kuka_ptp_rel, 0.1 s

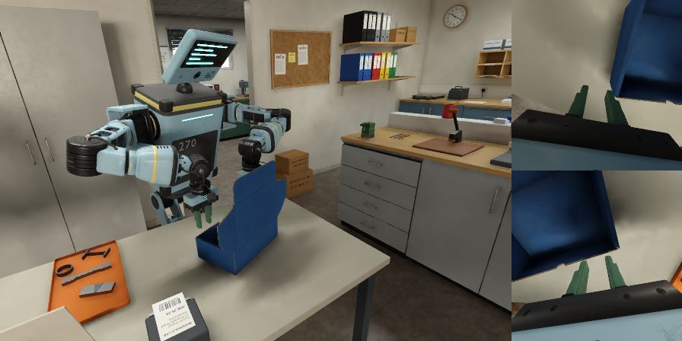R joints 108 53 -107 116 85 -76 66, 407 -246 117, -4 0 -100, -4 -100 0, 31. L joints 102 14 -99 98 86 -81 82, 415 5 118, -4 0 -100, -4 -100 0, 32. Torso joints 475. Base. Camera 1082 -746 607, -61 71 -35, 77 63 -5

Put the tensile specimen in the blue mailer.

R: PTP_REL {A1 -0.04, A2 0.11, A3 -0.01, A4 -0.10, A5 0.02, A6 0.07, A7 -0.21}
L: PTP_REL {A1 -0.01, A2 -0.19, A3 0.00, A4 -0.23, A5 0.04, A6 -0.05, A7 -0.04}
